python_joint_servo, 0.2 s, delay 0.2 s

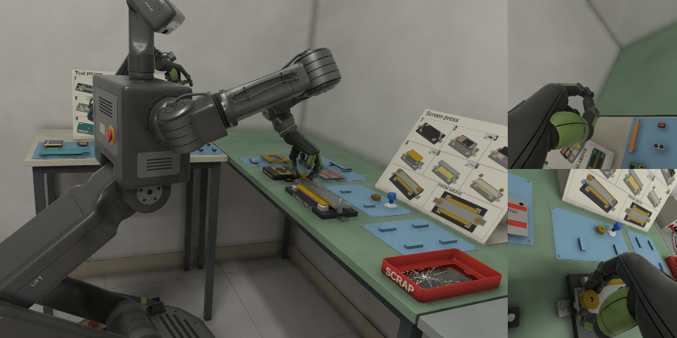R joints 119 23 -121 111 79 -88 131, 474 -142 53, 1 -1 -100, 67 -74 2, 27, tips 16 27 123, 24 67 124, 6 71 125, -10 43 56, -22 42 51. L joints 1 69 56 134 62 -108 36, 327 469 230, 31 15 -94, -85 -39 -34, 0, tips 33 -78 94, 29 -110 121, 5 -40 64, -10 -37 59, -22 -38 55. Torso joints 233. Base. Camera -330 -1019 403, 55 78 -28, 83 -55 8
right.servo_j([2.073, 0.405, -2.112, 1.933, 1.385, -1.541, 2.293])
right.gripper.move(0.027)
right.move_thumb(0.016, 0.027, 0.123)
right.move_index(0.024, 0.067, 0.124)
right.move_middle(0.006, 0.071, 0.125)
right.move_ring(-0.010, 0.043, 0.056)
right.move_little(-0.022, 0.042, 0.051)
left.servo_j([0.023, 1.209, 0.982, 2.346, 1.086, -1.891, 0.622])
left.gripper.move(0.000)
left.move_thumb(0.033, -0.078, 0.094)
left.move_index(0.029, -0.110, 0.121)
left.move_middle(0.005, -0.040, 0.064)
left.move_ring(-0.010, -0.037, 0.059)
left.move_little(-0.022, -0.038, 0.055)
torso.move(0.233)
base.move(0.000, 0.000, 0.000)

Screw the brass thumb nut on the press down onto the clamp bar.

right.servo_j([2.107, 0.714, -2.154, 2.120, 1.105, -1.047, 1.488])
right.gripper.move(0.032)
right.move_thumb(0.016, 0.024, 0.124)
right.move_index(0.023, 0.069, 0.125)
right.move_ring(-0.010, 0.041, 0.062)
right.move_little(-0.021, 0.039, 0.056)
left.servo_j([0.021, 1.205, 0.983, 2.346, 1.083, -1.890, 0.619])
left.move_thumb(0.033, -0.078, 0.095)
left.move_ring(-0.010, -0.037, 0.058)
